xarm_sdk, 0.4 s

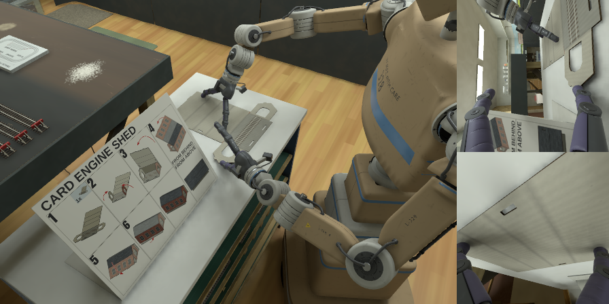R 587 -220 -2, 43 23 -87, -46 89 1, 126, tips 0 -102 126, 0 102 129. L 531 28 90, 63 -77 -9, -9 5 -99, 126, tips 0 76 145, 0 -74 147. Base. Camera 460 736 807, 5 -69 -72, -100 -6 0
right.set_servo_cartesian([586.6, -220.3, -1.7, 179.6, 29.4, -152.6])
right.set_gripper_position(850)
right.move_thumb(0.0, -101.9, 126.0)
right.move_index(0.0, 102.0, 128.7)
left.set_servo_cartesian([531.2, 27.7, 89.9, -95.5, -2.2, -140.5])
left.set_gripper_position(850)
left.move_thumb(0.0, 76.5, 145.4)
left.move_index(0.0, -74.1, 146.5)
base.move(0.0, 0.0, 0.0)

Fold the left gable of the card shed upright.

right.set_servo_cartesian([585.7, -220.4, -6.8, 179.3, 29.2, -152.8])
right.move_thumb(0.0, -99.9, 128.0)
right.move_index(0.0, 100.3, 129.7)
left.set_servo_cartesian([528.8, 25.7, 108.5, -93.7, -3.6, -140.6])
left.move_thumb(0.0, 73.6, 146.4)
base.move(0.0, -0.1, 0.0)
